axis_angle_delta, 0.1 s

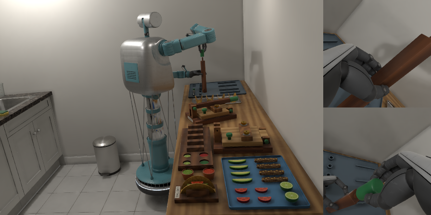R 505 -136 377, -2 1 -100, 99 12 -2, 26, tips 16 26 124, 24 66 125, 6 66 125. L 506 -130 177, -15 -99 -2, -99 15 2, 22, tips 15 -28 124, 24 -65 125, 6 -65 125. Base. Camera -1403 -1821 734, 60 73 -31, 74 -66 -11

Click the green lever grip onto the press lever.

right position: 0.0 0.1 -0.1; rotation: -0.99 -0.12 0.00 0.5; gripper: 1.1; thumb: 0.1 1.9 -0.5; index: -0.1 -0.9 -0.3; middle: 0.0 -0.9 -0.4
left position: 0.0 0.0 0.0; gripper: 0.7; thumb: 0.3 -2.2 -0.7; index: -0.2 1.1 -0.3; middle: -0.1 1.2 -0.5
